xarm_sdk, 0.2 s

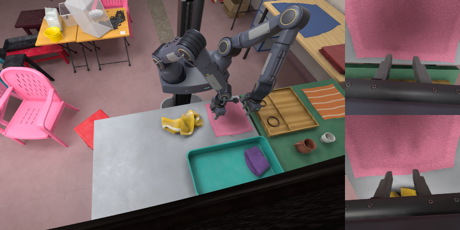R 371 55 61, 0 0 -100, 100 -5 0, 39. L 382 260 61, 0 0 -100, -100 6 0, 40. Base. Camera 839 -317 951, -50 11 -86, 20 98 1
right.set_servo_cartesian([371.5, 54.9, 61.0, 179.7, 0.1, 87.1])
right.set_gripper_position(298)
left.set_servo_cartesian([382.5, 260.2, 61.3, -179.9, -0.1, -93.2])
left.set_gripper_position(307)
base.move(0.0, 0.0, 0.0)

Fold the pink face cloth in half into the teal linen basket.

right.set_servo_cartesian([371.3, 55.2, 41.4, 179.8, 0.2, 87.6])
left.set_servo_cartesian([378.9, 261.7, 41.6, -180.0, -0.1, -92.2])
